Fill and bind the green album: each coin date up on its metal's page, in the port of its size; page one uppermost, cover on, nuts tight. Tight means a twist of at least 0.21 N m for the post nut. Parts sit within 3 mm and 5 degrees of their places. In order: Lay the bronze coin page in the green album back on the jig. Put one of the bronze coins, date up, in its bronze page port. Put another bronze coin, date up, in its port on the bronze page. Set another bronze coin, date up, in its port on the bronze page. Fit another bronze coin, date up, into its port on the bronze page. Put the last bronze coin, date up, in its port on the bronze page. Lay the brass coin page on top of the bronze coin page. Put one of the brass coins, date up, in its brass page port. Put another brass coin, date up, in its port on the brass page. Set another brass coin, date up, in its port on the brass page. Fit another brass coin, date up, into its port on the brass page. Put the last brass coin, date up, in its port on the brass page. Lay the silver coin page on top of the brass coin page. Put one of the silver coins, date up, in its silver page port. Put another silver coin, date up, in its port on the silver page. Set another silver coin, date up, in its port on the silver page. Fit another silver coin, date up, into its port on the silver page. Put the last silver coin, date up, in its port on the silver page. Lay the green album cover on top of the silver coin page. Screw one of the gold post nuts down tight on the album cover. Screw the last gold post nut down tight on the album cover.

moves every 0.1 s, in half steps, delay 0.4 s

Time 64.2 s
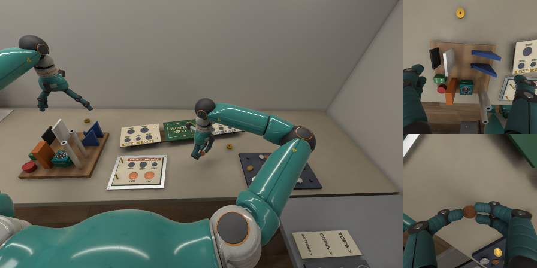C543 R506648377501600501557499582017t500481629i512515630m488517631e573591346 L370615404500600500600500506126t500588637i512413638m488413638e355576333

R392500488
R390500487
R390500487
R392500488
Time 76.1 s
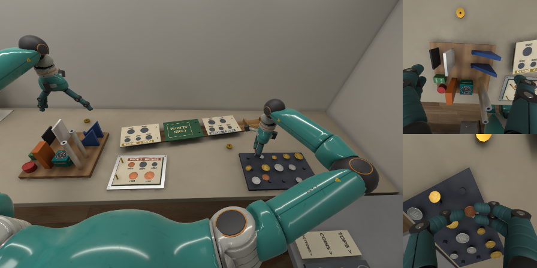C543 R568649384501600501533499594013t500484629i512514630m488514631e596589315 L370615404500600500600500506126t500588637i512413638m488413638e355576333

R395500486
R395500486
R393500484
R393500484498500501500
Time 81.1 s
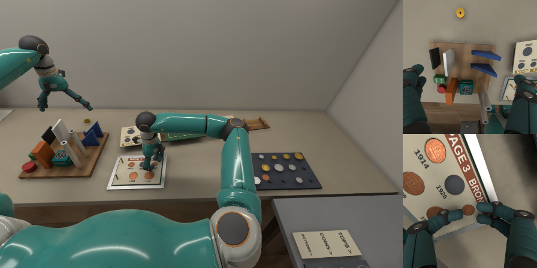C543 R459660371500600500533500594021t500480629i512519631m488518630e533602364 L370615404500600500600500506126t500588637i512413638m488413638e355576333

R500488500500502500500t500497500i500503500m500503500
R503474500500508500500
R520466499500524500500m500503500
R539464496502542499500
R559470494500560500500
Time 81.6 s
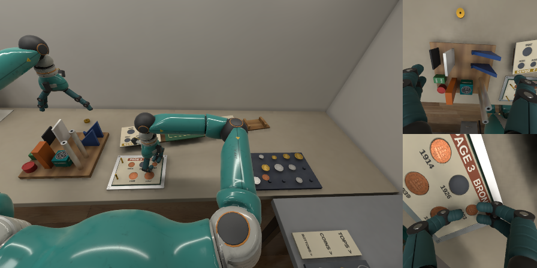C543 R459660370500600500533500594021t500480629i512519631m488518630e533602364 L370615404500600500600500506126t500588637i512413638m488413638e355576333

R569478493500572500500
R574488494500576500500
R574492494500576500500
R571496494500578500500
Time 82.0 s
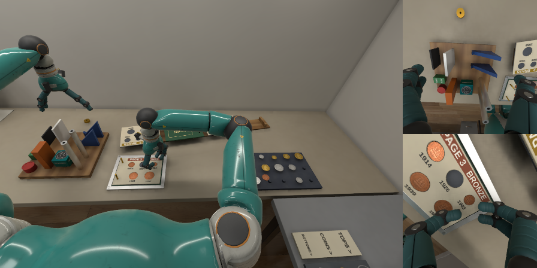C543 R463654369501600501549499587026t500478629i512521631m488521630e537598363 L370615404500600500600500506126t500588637i512413638m488413638e355576333

R569496493500578500500
R566498493500578500500e562484467
R566500493500578500500
R564500495500578500500
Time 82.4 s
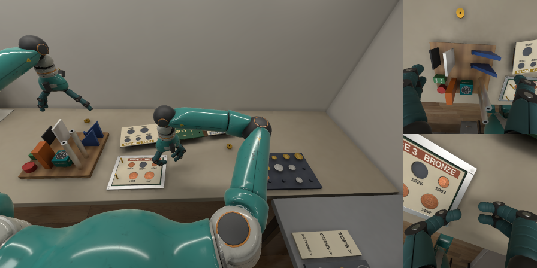C543 R478650368501600501587499549027t500478629i512522631m488521630e552596359 L370615404500600500600500506126t500588637i512413638m488413638e355576333

R563500493500578500500
R561498494500578500500
R561500494500578500500
R560500496500578500500e546484455
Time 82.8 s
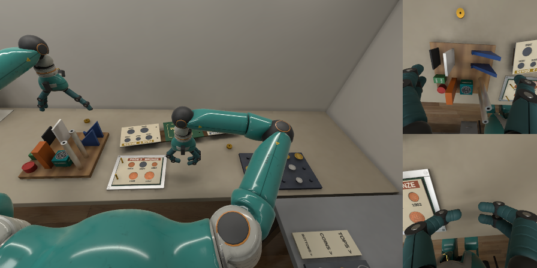C543 R493650366501600501600499494027t500478629i512522631m488521630e565593352 L370615404500600500600500506126t500588637i512413638m488413638e355575333

R559500494498578501500
R559500494498578501500
R560500493500578500500
R561500494500578500500
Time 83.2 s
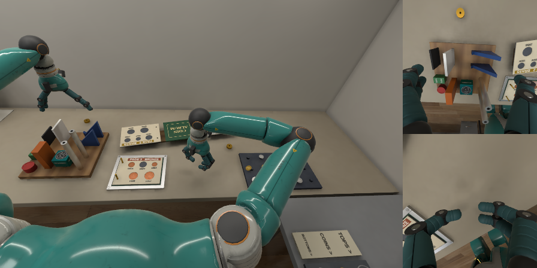C543 R506650365501600500580499440027t500478629i512522631m488521630e577592343 L370615404500600500600500506126t500588637i512413638m488413638e355575333

R560500496500578500500
R560500496500578500500
R561500494500576500500
R563500493500576500500
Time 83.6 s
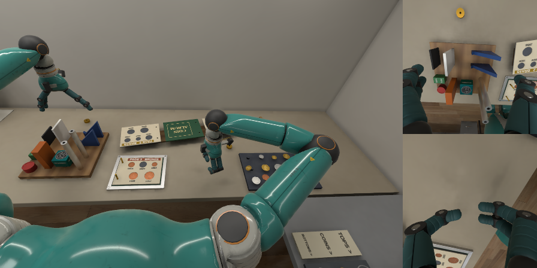C543 R519650364500600499534499406027t500478629i512522631m488521630e586589332 L370615404500600500600500506126t500588637i512413638m488413638e355575333

R563500493500578500500
R563500496498578501500
R564500495498578501500
R566500493500578500500
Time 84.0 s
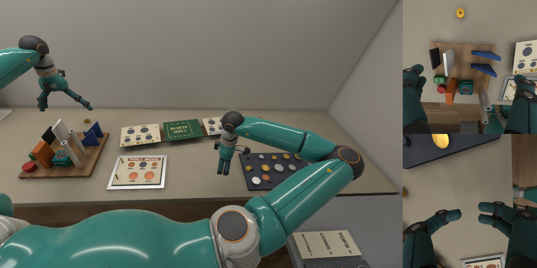C543 R532650362500600500477500403027t500478629i512522631m488521630e593587320 L370615404500600500600500506126t500588637i512413638m488413638e355575333

R569500493500578500500
R571502494500576500500
R573502492500576500500
R573502492500574500500e506494452
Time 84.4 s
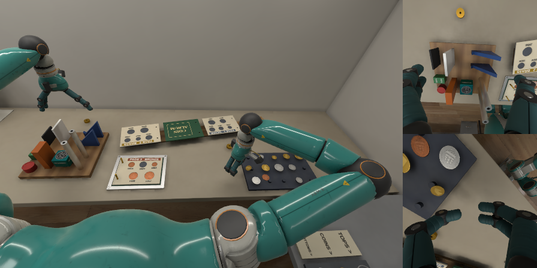C543 R546650361499600499428499431027t500478629i512522631m488521630e598585308 L370615404500600500600500506126t500588637i512413638m488413638e355575333

R571502494500570500500
R564504495500560500500
R554508495500548500500
R534512497500530500500
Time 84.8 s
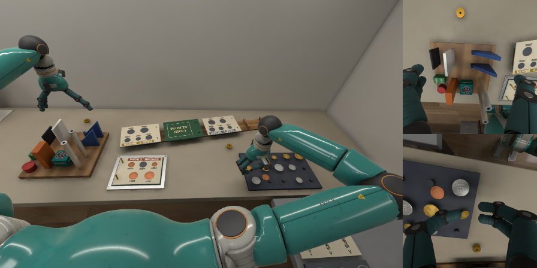C543 R561650360499600500402499481027t500478629i512522631m488521630e600581296 L370615404500600500600500506126t500588637i512413638m488413638e355575333

R517512498499516498500
R507508499
R503504500500502500500
hold
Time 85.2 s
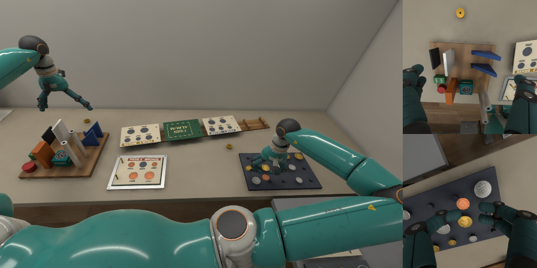C543 R574651358499600501403499526027t500478629i512522631m488521630e600580289 L370615404500600500600500506126t500588637i512413638m488413638e355575333

hold
hold
R500508503
R502518506
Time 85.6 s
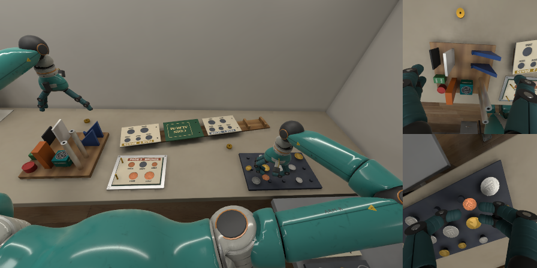C543 R577653358499600500406499533027t500478629i512522631m488521630e600580288 L370615404500600500600500506126t500588637i512413638m488413638e355575333

R502524506
R501522504
R501520502
R500518500
R500510500500498500500
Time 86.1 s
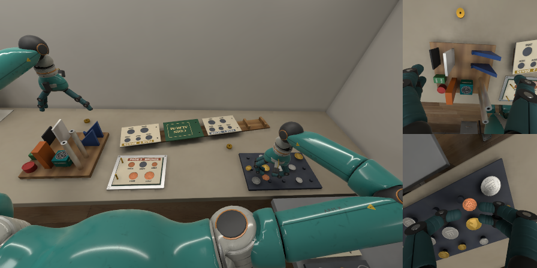C543 R577655358499600500406499533027t500478629i512522631m488521630e600580289 L370615404500600500600500506126t500588637i512413638m488413638e355575333

hold
hold
hold
R500500500
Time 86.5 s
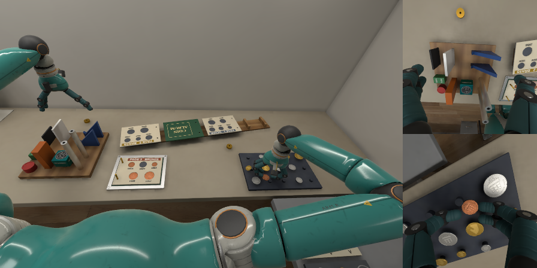C543 R577659359499600500406499534027t500478629i512522631m488521630e600581290 L370615404500600500600500506126t500588637i512413638m488413638e355575333

R500502500
R500504500
R500506500
hold
R500504500
hold
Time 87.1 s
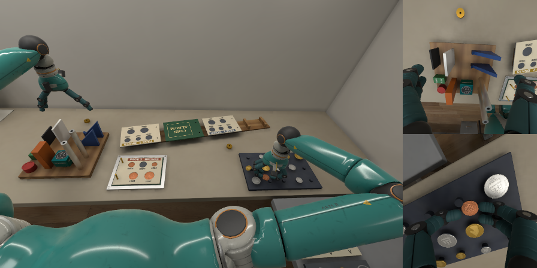C543 R577660359499600500405499533027t500478629i512522631m488521630e601581291 L370615404500600500600500506126t500588637i512413638m488413638e355575333

hold
Rt500505500i500496500m500496500
R500504500500502503500t500506500i500495500m500495500
Ri500495500m500495500
Rt500499500i500499500m500495500
Rt500499500i500498499m500500499
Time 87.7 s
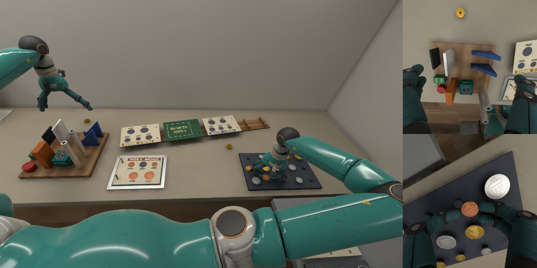C543 R577660359499600500405499533027t500478629i512521631m488521630e600581291 L370615404500600500600500506126t500588637i512413638m488413638e355575333

Rt500502498i500497498m500500499
Rt500504498i500496498m500498498
R500500500m500498499
R499484498t500504499i500495499
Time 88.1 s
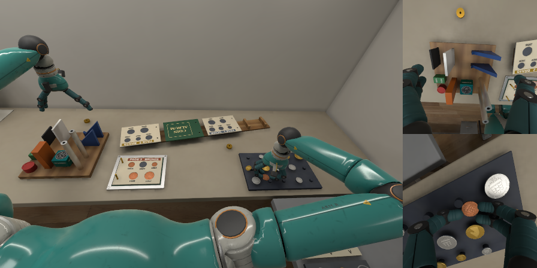C543 R577660359498600500406498533021t500480629i512520631m488516631e601581291 L370615403500600500600500506126t500588637i512413638m488413638e355575333

R503468497
R529466494
R556478488t500503499i500496498m500499500
R581492483
R588500479
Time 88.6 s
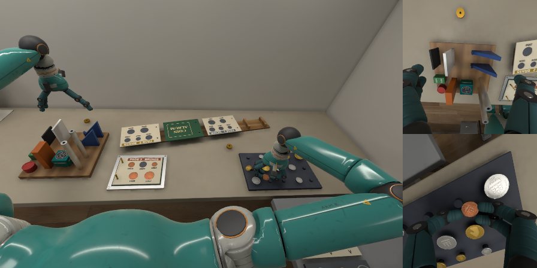C543 R577659359498600500406498533021t500480629i512520631m488516629e600581290 L370615404500600500600500506126t500588637i512413638m488413638e355575333

R559510486
R520516496
R503518500e503508503
R498514501500500497500
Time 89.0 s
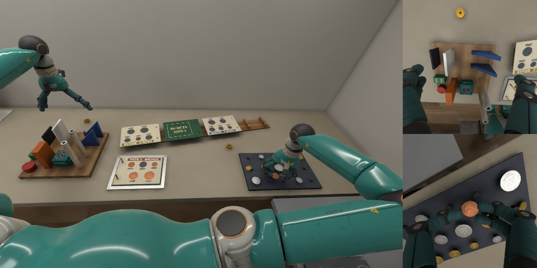C543 R588654357498600500406498533021t500480629i512520631m488516630e600579285 L370615404500600500600500506126t500588637i512413638m488413638e355575333

R498510501
R500508500
hold
R500504500
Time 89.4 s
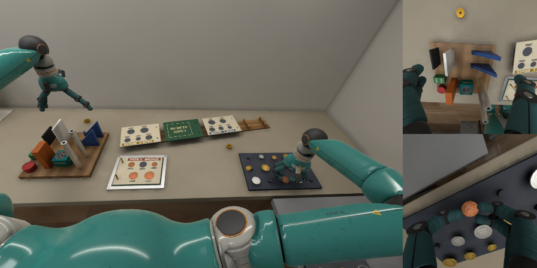C543 R595657355498600500406498533021t500480629i512520631m488516630e600579283 L370615404500600500600500506126t500588637i512413638m488413638e355575333

R500496500
R500482500i500497500
R497460500500496500500
R487448501500490500500
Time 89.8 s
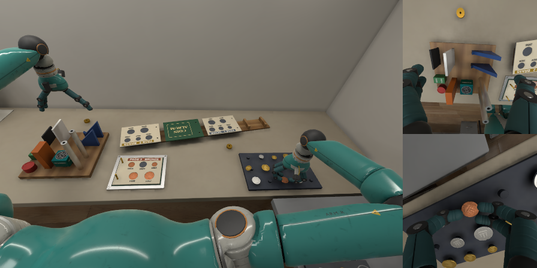C543 R595658355499600501406498533020t500480629i512520630m488516630e600579283 L370615403500600500600500506126t500588637i512413638m488413638e355575333

R453462504500486500500
R416486510500482500500
R396500511500480500500
R392500509498480501500
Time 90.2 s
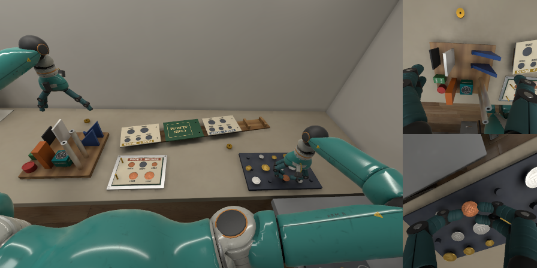C543 R595652355499600500405499531020t500480629i512520631m488516630e600579282 L370615404500600500600500506126t500588637i512413638m488413638e355575333

R392500509498478501500
R392500509500476500500
R393500511500476500500
R393500511500476503500
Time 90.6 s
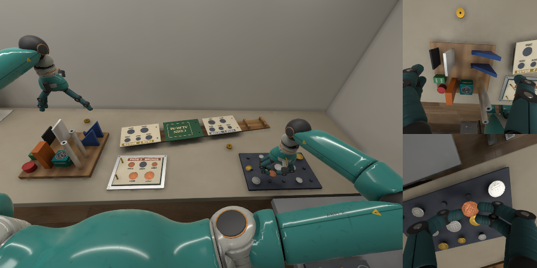C543 R577649357499600500402499519020t500480629i512520631m488516630e600579285 L370615404500600500600500506126t500588637i512413638m488413638e355575333

R393500511500474503500
R392500509500474500500e477518589
R392500509500474500500
R392498509500474500500
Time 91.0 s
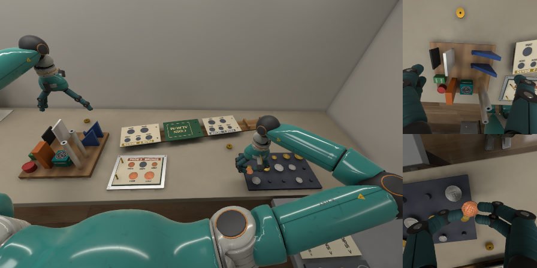C543 R554649359499600499400499501020t500480629i512520631m488516630e600582298 L370615404500600500600500506126t500588637i512413638m488413638e355575333

R393500511500474500500
R393500511501474502500
R393500511501474502500
R392500509498474501500
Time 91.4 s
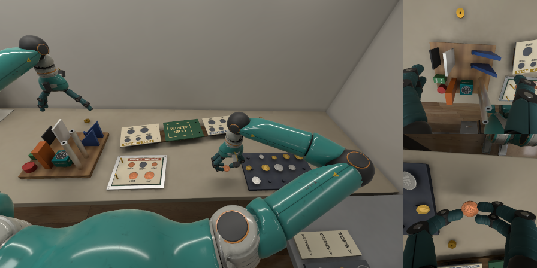C543 R531649361499600499402499482020t500480629i512520631m488516630e595586317 L370615404500600500600500506126t500588637i512413638m488413638e355576333

R392500509500474500500e412508579
R392500509500474500500e407502570
R393500511500474500500
R393500511501476502500
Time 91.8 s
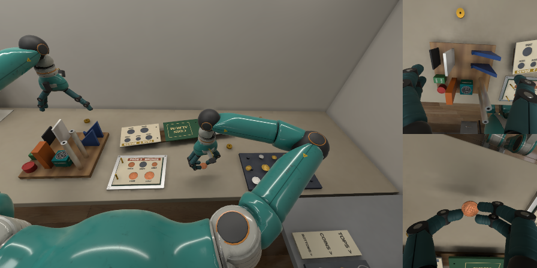C543 R508649363499600499407498463020t500480629i512520631m488516630e581590338 L370615404500600500600500506126t500588637i512413638m488413638e355576333

R394500510501476502500
R393500508500476500500
R392500509500478500500
R393500511501480502500
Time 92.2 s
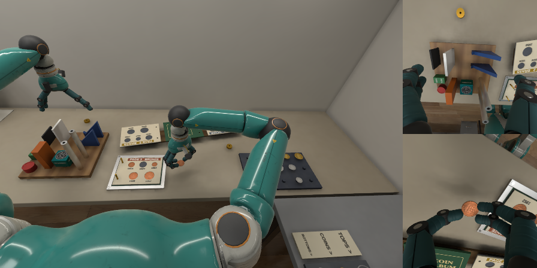C543 R484649366499600498416498446020t500480629i512520631m488516630e561592354 L370615404500600500600500506126t500588637i512413638m488413638e355576333

R400500510501480502500
R412506508501482502500
R446526505501486502500
R481546503501490502500
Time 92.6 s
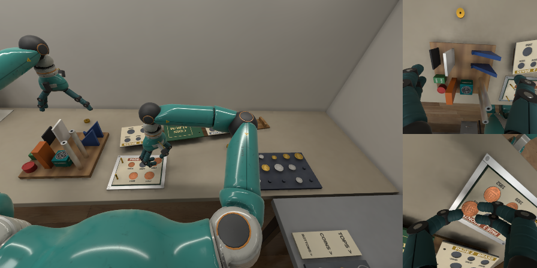C543 R461649368500600498426498433020t500480629i512520631m488516630e538594362 L370615404500600500600500506126t500588637i512413638m488413638e355576333

R501546502500494500500
R503530500i500496498m500498499
R502514499501498502500
hold
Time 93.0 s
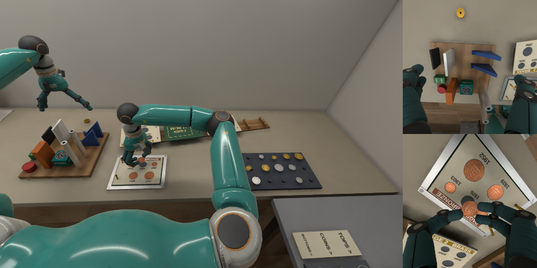C543 R446653369499600498435498424020t500480629i512520631m488516630e521595364 L370615404500600500600500506126t500588637i512413638m488413638e355575333

hold
hold
Rt500502499
hold
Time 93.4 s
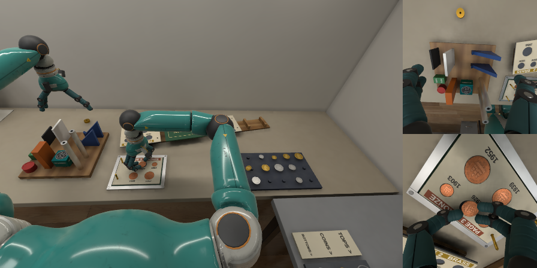C543 R446659369499600499437498423020t500480629i512520631m488515630e521599364 L370615404500600500600500506126t500588637i512413638m488413638e355576333

hold
R500504506497500500500
R502506511
R501508510
R500506506
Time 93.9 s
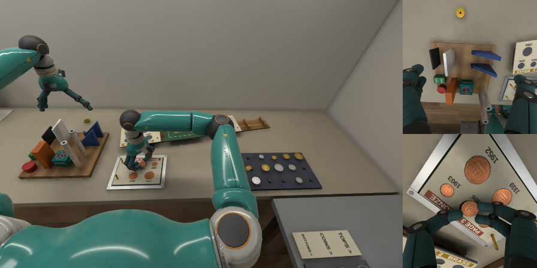C543 R446659369499600499437498423020t500480629i512520631m488515630e521599364 L370615404500600500600500506126t500588637i512413638m488413638e355576333

hold
R500502500i500498499m500499499
Rt500501500i500499500
Rt500499500i500501500m500501500
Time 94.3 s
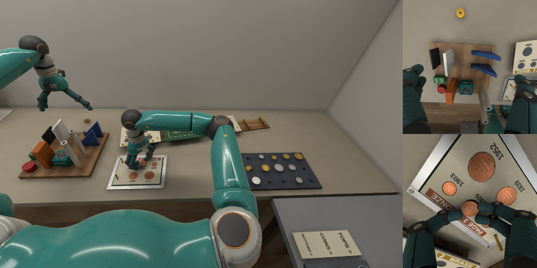C543 R446660371499600497437497423020t500480629i512520631m488515630e521600364 L370615404500600500600500506126t500588637i512413638m488413638e355576333

Rt500497500i500502500m500502500
Rt500496500i500504500m500504500
Rt500497500i500502500m500506501
hold
hold
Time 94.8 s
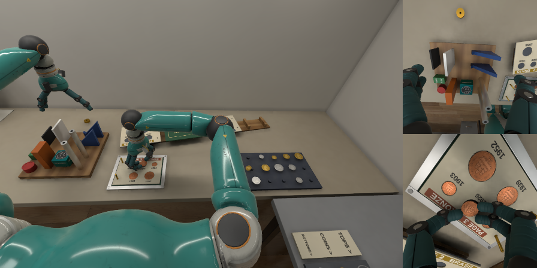C543 R446660371499600497437497423021t500480630i512520631m488515629e521600364 L370615404500600500600500506126t500588637i512413638m488413638e355576333

hold
R497500497m500501500
R493500492
R492500491
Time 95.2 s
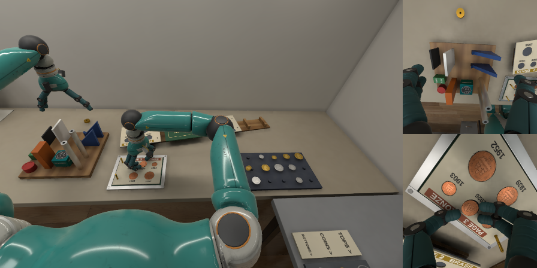C543 R446660371499600497437497423028t500476629i512523631m488521630e521600364 L370615404500600500600500506126t500588637i512413638m488413638e355576333

hold
R501500502
R505500506
R508500509
R507500508
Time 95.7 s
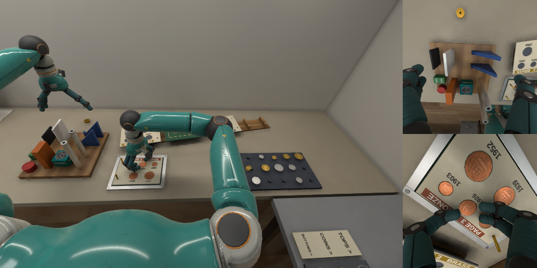C543 R445660370499600497437497423029t500476629i512523631m488522630e520600364 L370615404500600500600500506126t500588637i512413638m488413638e355576333

R504500505
hold
hold
R500490500 L508498501t500498502i500502502m500502502
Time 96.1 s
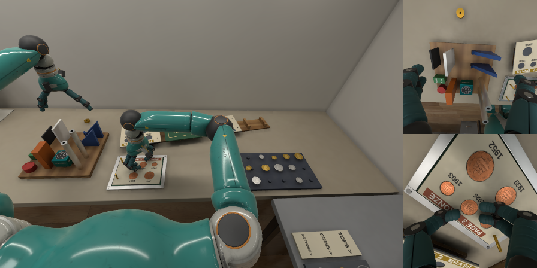C543 R446660371499600497437497423029t500476629i512523631m488522630e521600364 L370615404500600500600500506126t500588637i512413638m488413638e355576333

R503478500 L521496503500502500500t500495503i500501501m500501501
R508460501 L544496504500510500500t500498501i500502501m500502501
R521448500 L563500506500520500500
R549446502 L586500510500532500500
